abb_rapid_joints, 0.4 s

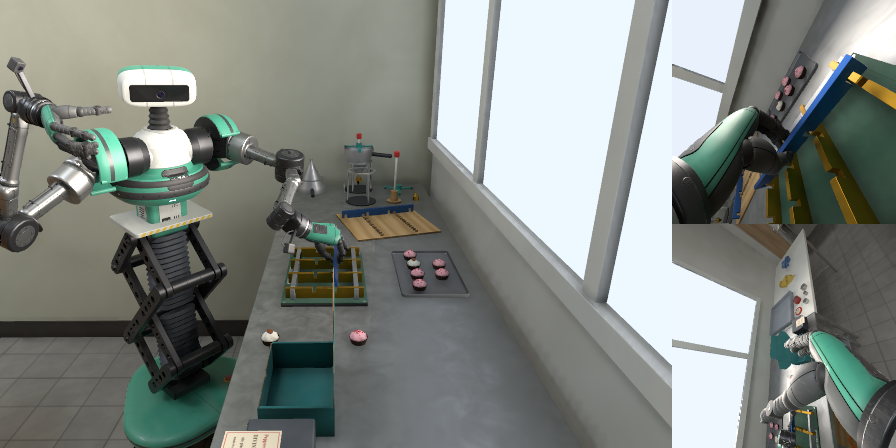R joints 35 59 34 127 75 -89 120, 426 -341 496, 68 73 -4, 66 -63 -40, 96, tips 15 -12 123, 21 106 124, 4 106 125, -13 107 122, -28 104 102. L joints 85 18 -93 69 32 -105 83, 609 192 65, -11 46 -88, -75 -62 -23, 3, tips 14 -38 124, 24 -56 125, 6 -56 125, -10 -43 56, -22 -42 51. Torso joints 271. Base. Camera 1518 -777 660, -64 69 -35, 73 68 0
T_ROB_R: MoveAbsJ [35.2,58.7,34.0,126.6,75.3,-88.5,120.4], vmax, fine, tool0;
T_ROB_R: g_MoveTo 96.0;
T_ROB_R: Set_thumb [14.9,-12.0,123.1];
T_ROB_R: Set_index [21.1,105.7,124.2];
T_ROB_R: Set_middle [3.9,106.3,125.3];
T_ROB_R: Set_ring [-12.6,106.7,121.6];
T_ROB_R: Set_little [-28.1,104.4,102.2];
T_ROB_L: MoveAbsJ [84.9,18.1,-93.1,69.2,32.2,-105.2,82.8], vmax, fine, tool0;
T_ROB_L: g_MoveTo 3.3;
T_ROB_L: Set_thumb [14.1,-37.7,124.3];
T_ROB_L: Set_index [23.6,-56.5,125.2];
T_ROB_L: Set_middle [5.6,-55.6,125.3];
T_ROB_L: Set_ring [-10.0,-43.4,55.6];
T_ROB_L: Set_little [-22.0,-41.8,50.7];
Set_torso [270.6];
Set_base [0.0,0.0,0.0];

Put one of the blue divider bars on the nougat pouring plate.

T_ROB_R: MoveAbsJ [35.2,58.7,34.1,126.7,75.3,-88.5,120.4], vmax, fine, tool0;
T_ROB_L: MoveAbsJ [84.6,17.1,-92.3,66.7,33.5,-104.9,81.1], vmax, fine, tool0;
T_ROB_L: g_MoveTo 0.0;
T_ROB_L: Set_thumb [15.7,-52.6,119.2];
T_ROB_L: Set_index [22.0,-49.5,122.4];
T_ROB_L: Set_middle [5.3,-48.9,122.3];
T_ROB_L: Set_ring [-10.1,-43.6,55.5];
T_ROB_L: Set_little [-21.6,-41.8,50.7];
Set_base [0.1,0.0,0.0];
